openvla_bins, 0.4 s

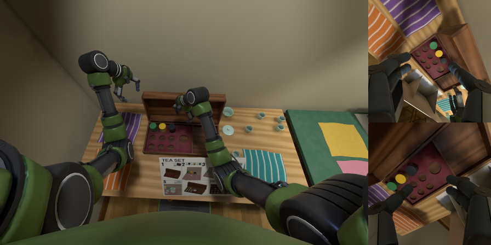R -3 -37 827, -1 49 87, 82 50 -27, 60, tips 0 -39 145, 12 38 146, -12 38 147. L -270 -145 740, 0 50 87, 68 -64 36, 67, tips 0 43 145, 12 -41 146, -12 -41 147. Base. Head 3 60. Camera 963, 0 -49 -87

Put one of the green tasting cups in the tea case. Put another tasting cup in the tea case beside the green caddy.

182 108 96 128 128 128 122 128 128 128 128 128 128 128 128 128 128 128 128 128 128 128 137 128 128 128 128 128 128 128 128 128 128 128 128 128 128
